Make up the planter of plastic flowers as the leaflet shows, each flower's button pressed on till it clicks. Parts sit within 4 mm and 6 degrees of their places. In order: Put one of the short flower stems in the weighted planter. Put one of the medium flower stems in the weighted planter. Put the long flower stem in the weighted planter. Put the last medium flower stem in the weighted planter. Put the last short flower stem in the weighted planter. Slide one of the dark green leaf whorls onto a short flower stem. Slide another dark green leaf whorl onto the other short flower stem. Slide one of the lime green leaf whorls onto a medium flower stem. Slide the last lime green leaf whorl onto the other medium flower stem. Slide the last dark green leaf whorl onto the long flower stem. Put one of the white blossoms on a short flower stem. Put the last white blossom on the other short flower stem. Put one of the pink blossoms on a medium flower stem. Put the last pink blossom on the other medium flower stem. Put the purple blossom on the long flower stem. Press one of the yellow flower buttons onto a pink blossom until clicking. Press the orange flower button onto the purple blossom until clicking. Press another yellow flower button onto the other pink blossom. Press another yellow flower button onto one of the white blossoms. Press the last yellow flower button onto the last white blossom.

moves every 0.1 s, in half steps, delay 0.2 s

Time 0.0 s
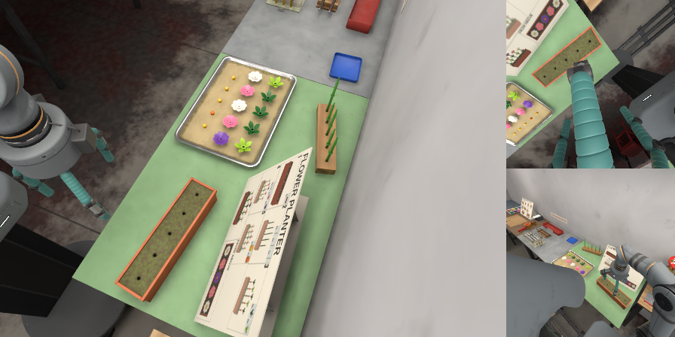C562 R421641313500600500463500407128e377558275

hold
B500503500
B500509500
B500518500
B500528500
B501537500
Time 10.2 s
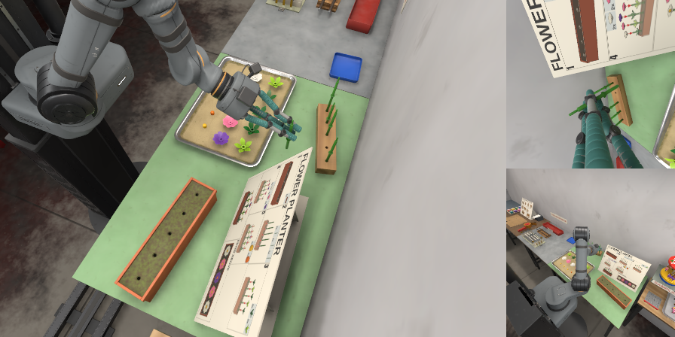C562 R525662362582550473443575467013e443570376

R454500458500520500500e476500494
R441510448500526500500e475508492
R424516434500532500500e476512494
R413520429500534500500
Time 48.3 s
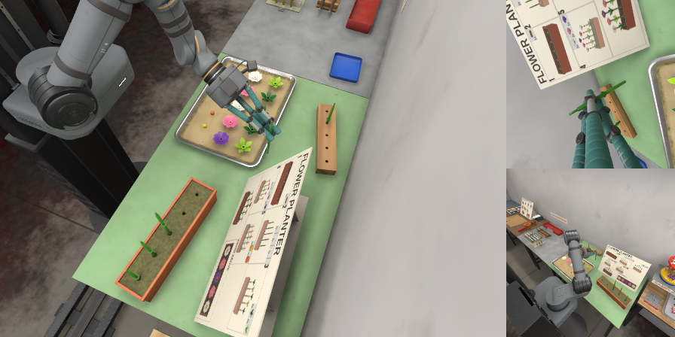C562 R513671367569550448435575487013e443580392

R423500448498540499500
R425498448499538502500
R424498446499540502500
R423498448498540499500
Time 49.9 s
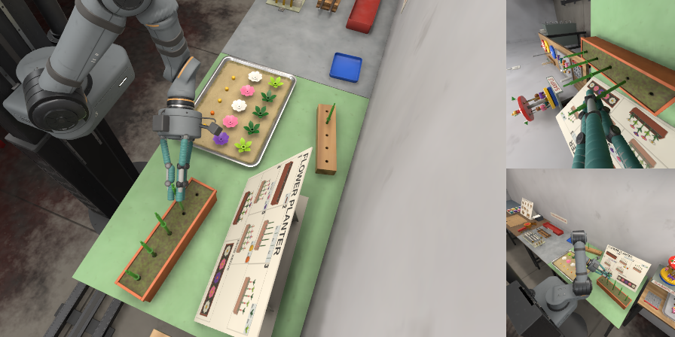C562 R456672323496549413452575545013e444578381

hold
hold
hold
hold
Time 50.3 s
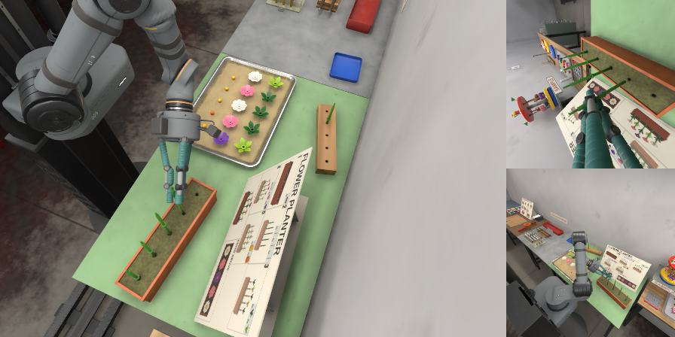C562 R456672322497549413452575545013e443579379

hold
R502510501
R500520500
R502522501
R501524503
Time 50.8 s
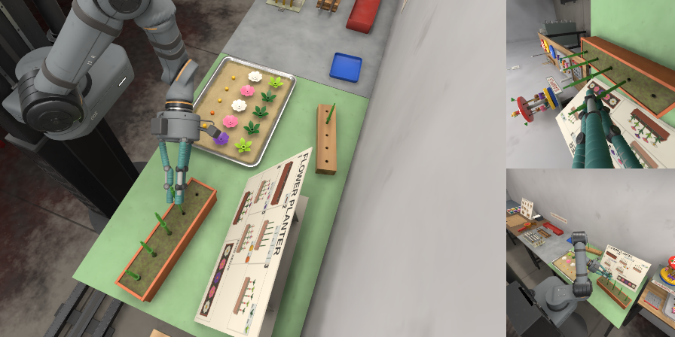C562 R456673322497549413452575545013e445581380

R499530502
R500536500
R500530500
R500522500
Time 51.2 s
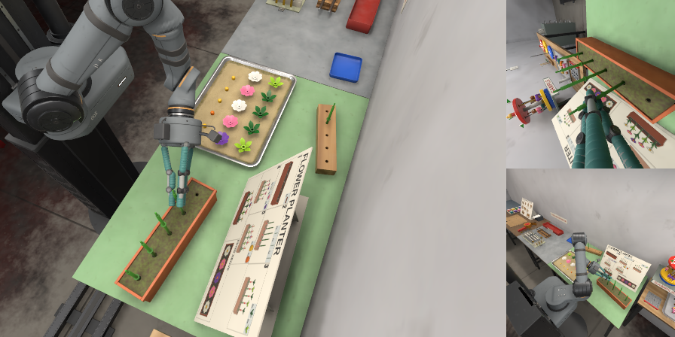C562 R456680322497549413452576544013e449586382

hold
hold
R500502500500500500522
hold
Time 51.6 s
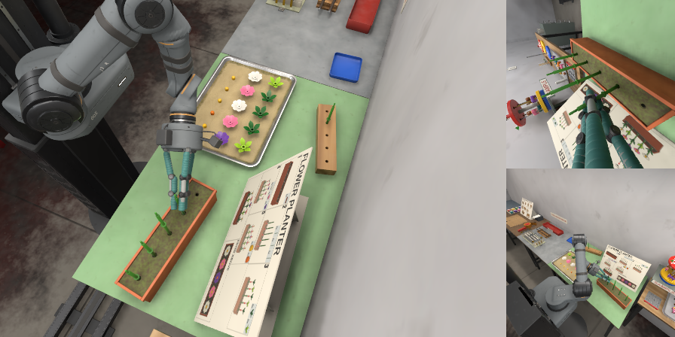C562 R456683322497549413452576544013e450588383

hold
hold
hold
hold
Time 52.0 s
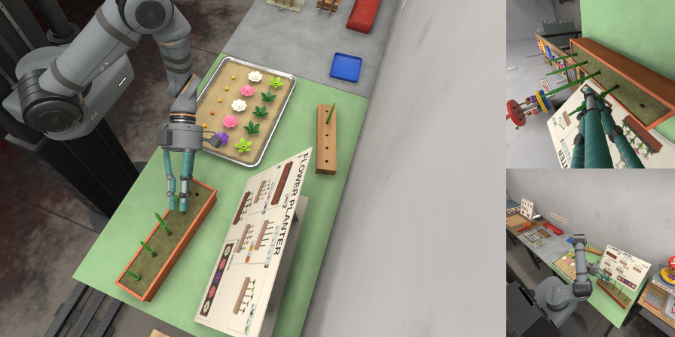C562 R456684322497549413452576544030e450589383

hold
hold
hold
hold
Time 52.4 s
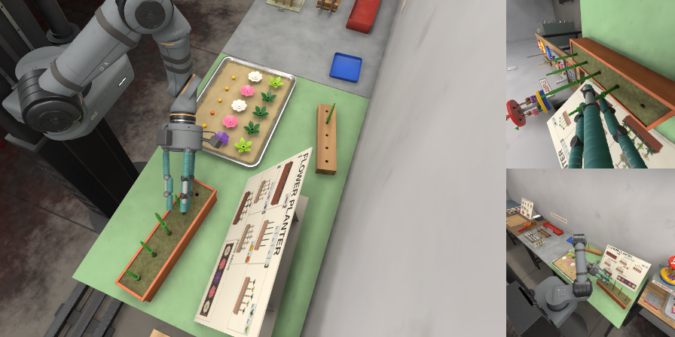C562 R456683322497549413452576544035e450589383

R501492512
R502484528500500500509
R509476549500496500500
R518474565500492500500e484480541
R538484566500484500500e482488545
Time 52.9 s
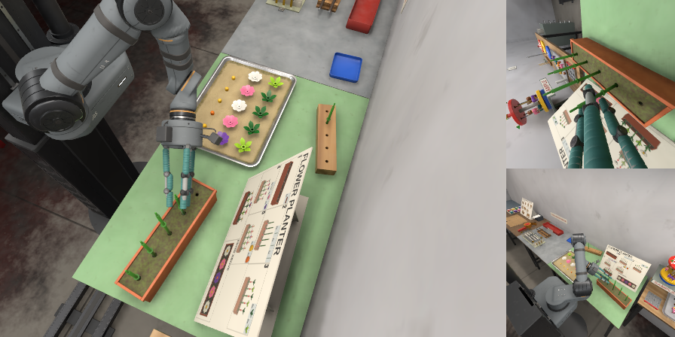C562 R456682325497549413452575544036e449587385

R555496559500474500500
R568504555499468502500
R575508556499464502500
R574508558500462500500
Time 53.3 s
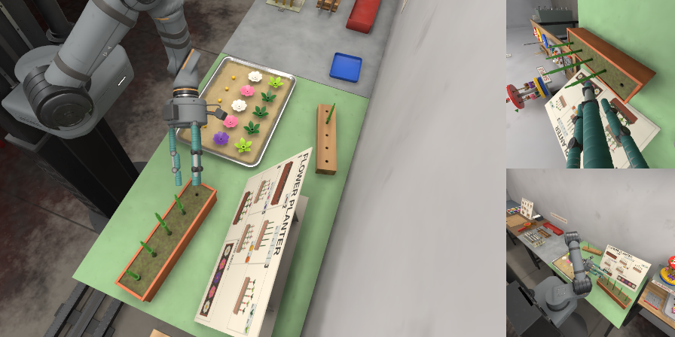C562 R464678338508549413447575538044e446584394

R574508558501462498500
R574508558501462498500
R574508558500462500500
R574508558502462501500e493508505
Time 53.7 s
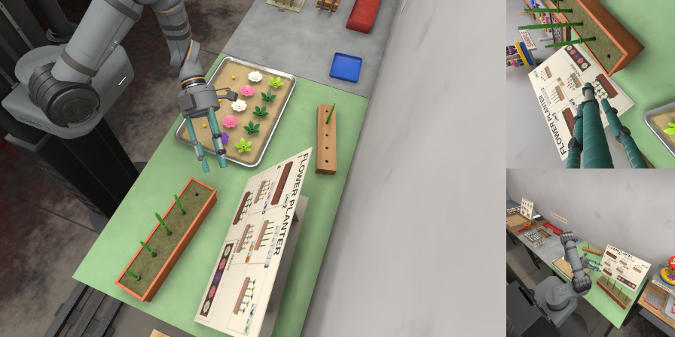C562 R480680351531549418438575522044e446586401

R574508558502462501500e496510500
R572508557501462498500e498506499
R573508560501462498500
R573508560502462501500
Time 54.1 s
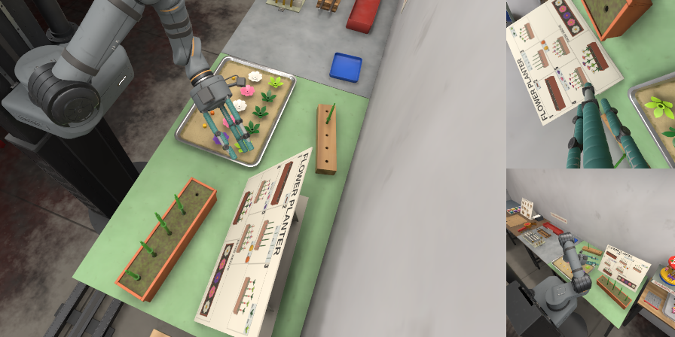C562 R496682363552549430434575504044e446589404

R573506560502462501500
R572506557503462499500
R572508557501462498500
R571508559500462500500
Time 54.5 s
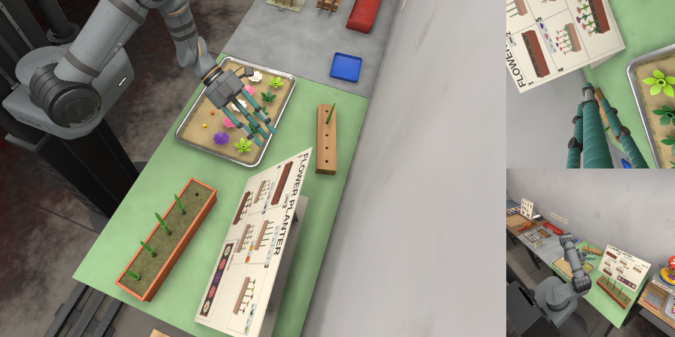C562 R512683377569550447435575486044e447591403

R571508559502462501500
R571508559502460501500
R572508557503460499500
R572508557503462499500
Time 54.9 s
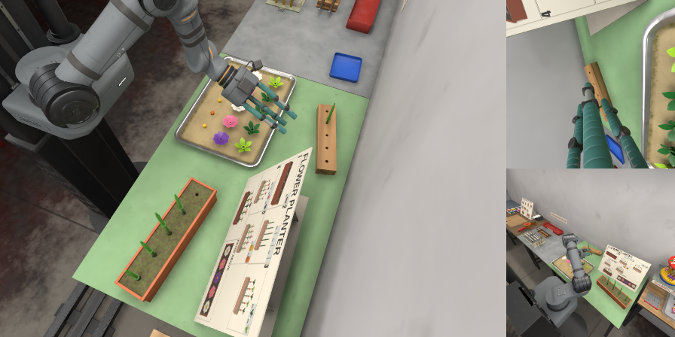C562 R528685390581550468441575469044e451594401

R568508555502464501500
R564510546502470501500
R558514532500476500500
R541512516500486500500
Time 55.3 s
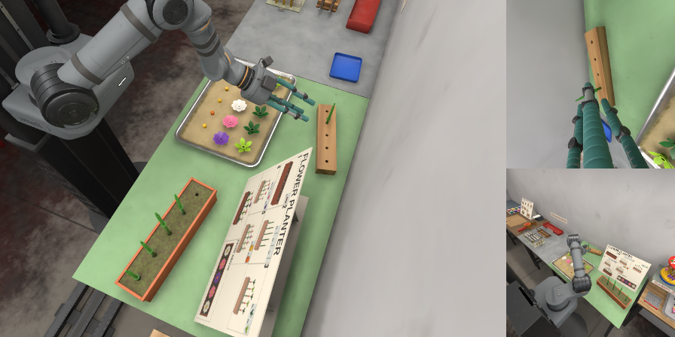C562 R543687403586550491452575454044e457597396

R524510506502494501500
R511504501
R504502500
hold
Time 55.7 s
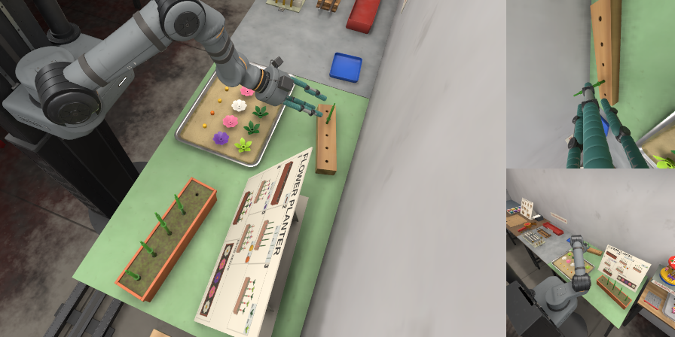C562 R553690407587550500457575449044e462602394

hold
hold
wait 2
R508504497
R519510498
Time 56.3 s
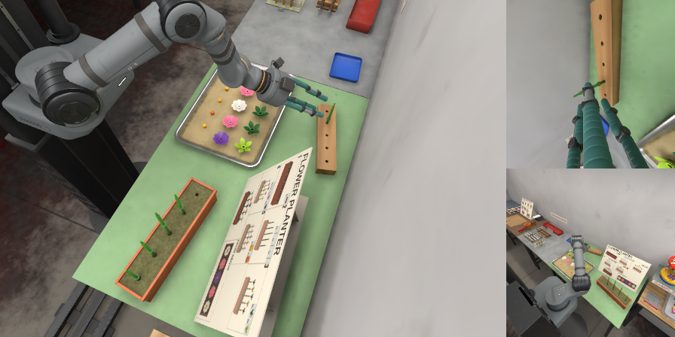C562 R553690407587550501457575449044e463602393

R534520499
R545528500
R547528501
R540524500
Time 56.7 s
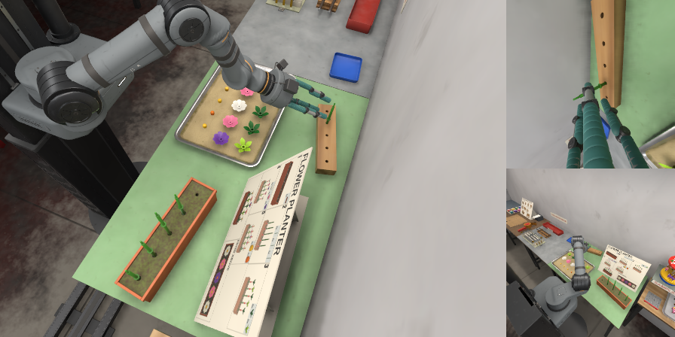C562 R559693407586550501457575449044e467607393

R529516501
R517508502
R507504499
hold
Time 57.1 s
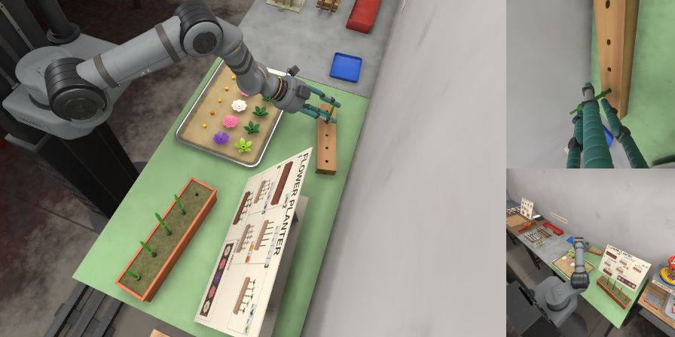C562 R566698407586550501457575449044e471612394

hold
R499500502501500498464
hold
hold
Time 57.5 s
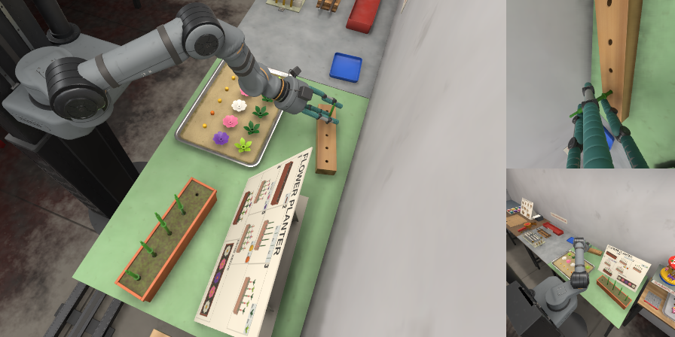C562 R567698407587550501457575449044e472613394

hold
hold
hold
hold
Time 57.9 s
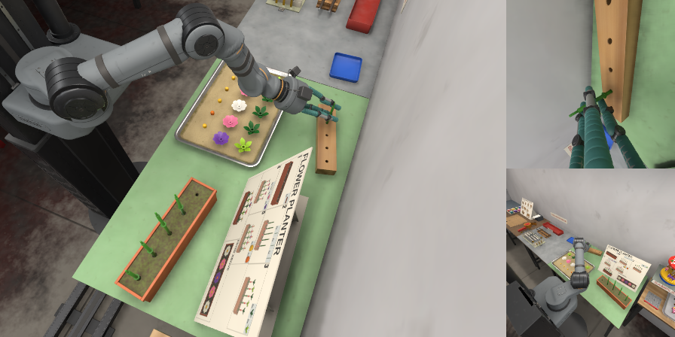C562 R567698407587549501458575450020e471613394

hold
hold
hold
R501486498
R501468498
